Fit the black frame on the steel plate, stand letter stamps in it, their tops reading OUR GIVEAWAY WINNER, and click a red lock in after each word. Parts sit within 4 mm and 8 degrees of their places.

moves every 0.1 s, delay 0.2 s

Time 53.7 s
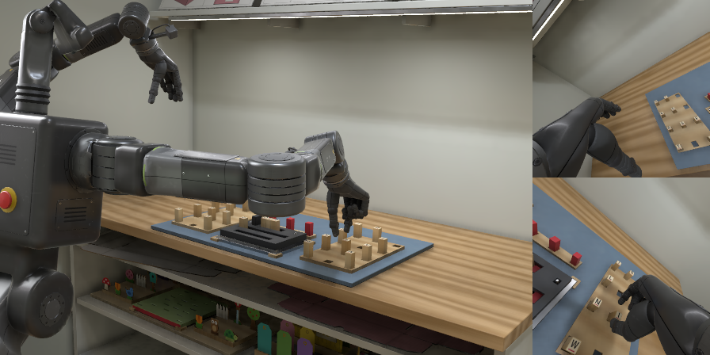C511 R550594593499600500565501576016t515525624i515568626m506544574r490541566l478539560e508548501 L438527668500600500452500412096t515512623i521394624m504394625r487393622l472396602e353508662

hold
hold
hold
R498505500t500503500i500496500
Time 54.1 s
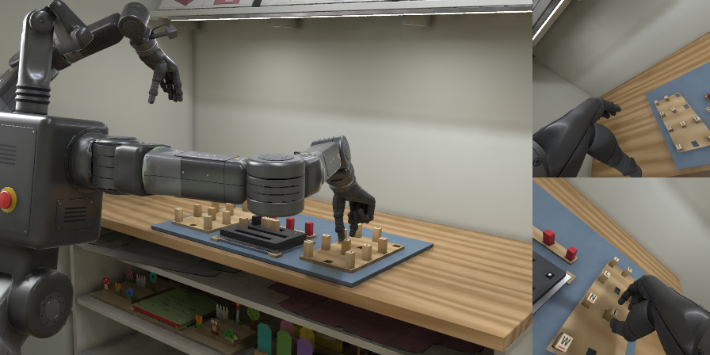C511 R552595592500600500565501576016t515525624i515568626m506544574r490541566l478539560e507548500 L438527668500600500452500412096t515512623i521394624m504394625r487393622l472396602e353508662

R498511500t500505500i500494500
R499511500t500505500i500493500
R499506500t500504500i501493500
Rt500504500i501493500
R498498500t500504500i501493500
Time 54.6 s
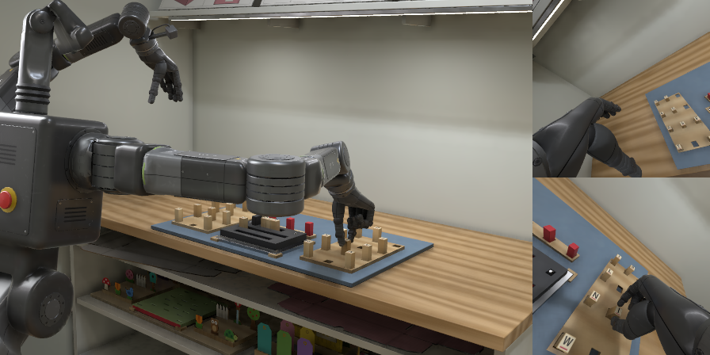C511 R552599592500600499565501576009t515529624i515563626m506544574r490541566l478539560e508548500 L438527668500600500452500412096t515512623i521394624m504394625r487393622l472396602e353508662

R499492500t500502499i500496498
R499484500t501507498i501492497m500500499r500500499l501500498
R498473500t501512496i502489495m500500497r500500497
R494466502l501500497
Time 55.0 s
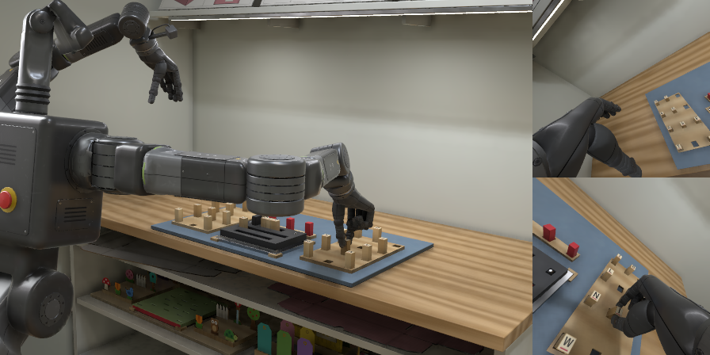C511 R552599592500600500565501576005t515530625i516558627m506544574r490541566l478539560e508548500 L438527668500600500452500412096t515512623i521394624m504394625r487393622l472396602e353508662

R480470511t501513496i502488496m500500497r500500497
R465479520t501512497m500500497r500500497l501500497
R454489527m500500497r500500497
R451495528
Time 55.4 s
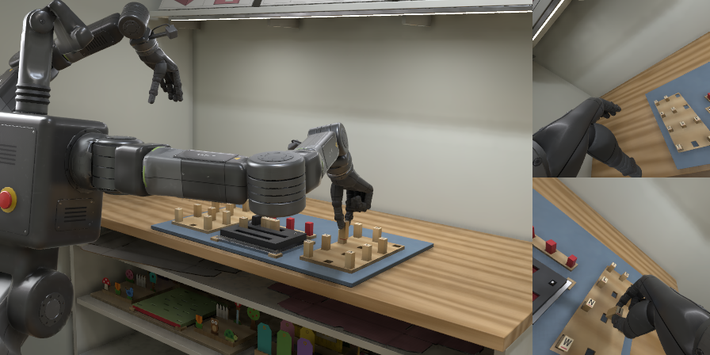C511 R549588593500600500565500576004t515532624i517558626m506544571r490540563l479539557e508548501 L438526668500600500452500412096t515512623i521394624m504394625r487393622l472396602e353508662

R451498528m500500497r500501497l500500498
R450499529e510496525 Le501501500
R450499529m500500497r500501497l500501498
R451498528
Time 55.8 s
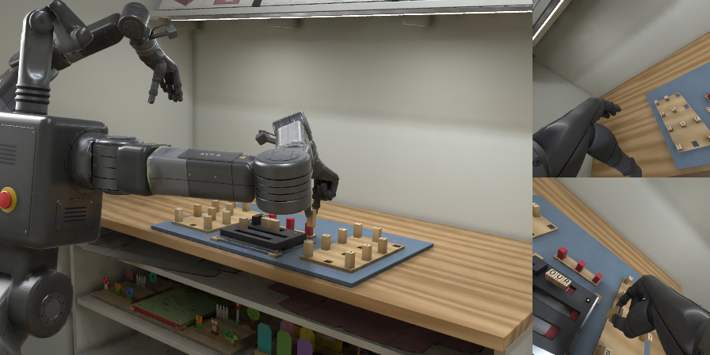C511 R530585605500600500565500576004t515532624i517558626m506544567r490540560l479539554e511548508 L438527668500600500452500412096t515512623i521394624m504394625r487393622l472396602e353508662

R452500527t502512497m500500497r499501498l500501499
R454499526
R460499523e505494539
R468499518m500501499r500501499l500501499
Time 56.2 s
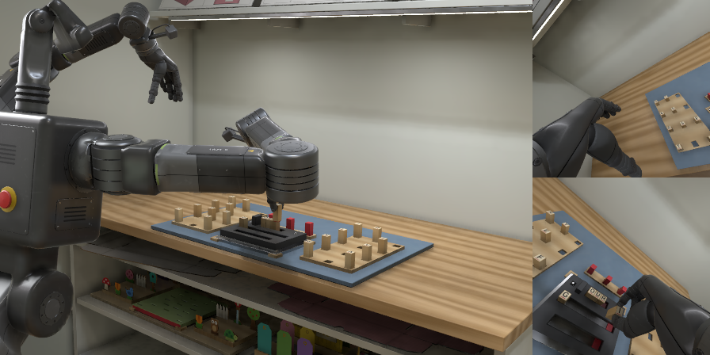C511 R511585617500600500565500576004t515532624i517558626m506544564r490541557l479540552e516546522 L438527668500600500452500412096t515512623i521394624m504394625r487393622l472396602e353508662

R482498510
R493498503501500500500
hold
hold
